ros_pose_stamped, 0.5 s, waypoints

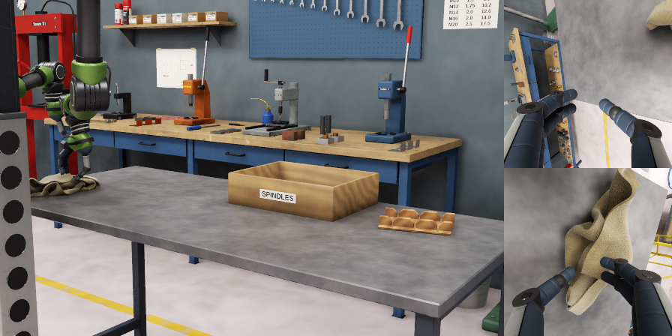R 269 128 71, -8 37 -93, -19 91 38, 36, tips 0 -27 145, 12 26 147, -12 26 147. L 434 278 191, 65 -17 -74, -72 19 -67, 32, tips 0 25 145, 12 -24 147, -12 -24 146. Base. Camera -1070 -1598 458, 80 58 -17, 59 -81 0
right_pose: {position: {x: 0.2691, y: 0.1282, z: 0.0706}, orientation: {x: 0.104, y: -0.976, z: -0.190, w: 0.023}}
right_gripper: {position: 0.0359}
right_thumb: {thumb_x: 0.0000, thumb_y: -0.0270, thumb_z: 0.1454}
right_index: {index_x: 0.0115, index_y: 0.0260, index_z: 0.1467}
right_middle: {middle_x: -0.0115, middle_y: 0.0261, middle_z: 0.1469}
left_pose: {position: {x: 0.4337, y: 0.2781, z: 0.1907}, orientation: {x: -0.569, y: 0.739, z: -0.286, w: 0.219}}
left_gripper: {position: 0.0318}
left_thumb: {thumb_x: 0.0000, thumb_y: 0.0249, thumb_z: 0.1455}
left_index: {index_x: 0.0115, index_y: -0.0239, index_z: 0.1466}
left_middle: {middle_x: -0.0115, middle_y: -0.0240, middle_z: 0.1462}
base: {forward: 0.0000, left: 0.0000, turn_left: 0.000}

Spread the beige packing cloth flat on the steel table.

right_pose: {position: {x: 0.2690, y: 0.1293, z: 0.0558}, orientation: {x: 0.104, y: -0.976, z: -0.190, w: 0.023}}
right_gripper: {position: 0.0352}
right_thumb: {thumb_x: 0.0000, thumb_y: -0.0267, thumb_z: 0.1456}
right_index: {index_x: 0.0115, index_y: 0.0258, index_z: 0.1471}
right_middle: {middle_x: -0.0115, middle_y: 0.0258, middle_z: 0.1470}
left_pose: {position: {x: 0.4335, y: 0.2776, z: 0.1909}, orientation: {x: -0.575, y: 0.736, z: -0.283, w: 0.217}}
left_gripper: {position: 0.0317}
left_thumb: {thumb_x: 0.0000, thumb_y: 0.0250, thumb_z: 0.1455}
left_index: {index_x: 0.0115, index_y: -0.0236, index_z: 0.1465}
left_middle: {middle_x: -0.0115, middle_y: -0.0238, middle_z: 0.1462}
base: {forward: -0.0001, left: 0.0007, turn_left: 0.000}
